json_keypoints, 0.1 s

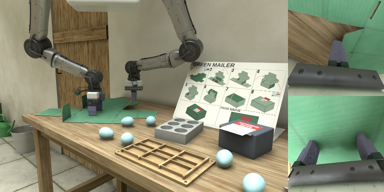R -49 -70 15, 0 0 -100, -99 17 0, 90. L -139 131 59, 0 1 -100, -17 -99 -1, 0. Base. Camera 1044 96 291, -98 7 -18, 8 100 0
{"right": {"points": [-48.7, -70.2, 134.8, 5.5, -79.5, 14.8, -102.9, -61.1, 14.8]}, "left": {"points": [-139.5, 129.8, 178.8, -141.1, 121.3, 58.7, -137.7, 141.0, 59.0]}, "base": [0.0, 0.0, 0.000]}

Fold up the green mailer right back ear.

{"right": {"points": [-49.1, -70.5, 127.9, 5.7, -79.7, 8.1, -103.1, -61.0, 7.8]}, "left": {"points": [-142.7, 111.6, 187.8, -144.6, 101.5, 67.9, -141.1, 121.5, 67.8]}}
